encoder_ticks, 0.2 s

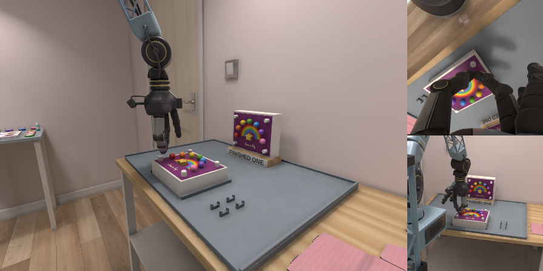R joints -13 42 -10 116 23 23 -81, 644 61 113, 2 5 -100, 43 90 5, 0, tips 0 -14 176, 30 114 165, 0 6 178, -30 114 165. Torso joints 612. Camera 521 -548 280, 39 90 -22, 92 -40 -1
1905,2523,1939,3368,2315,2306,1129,0,0,-14,176,30,114,165,0,6,178,-30,114,165,612

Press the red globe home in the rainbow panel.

1906,2538,1934,3333,2308,2327,1135,0,0,-11,175,30,115,164,0,3,177,-30,115,165,612
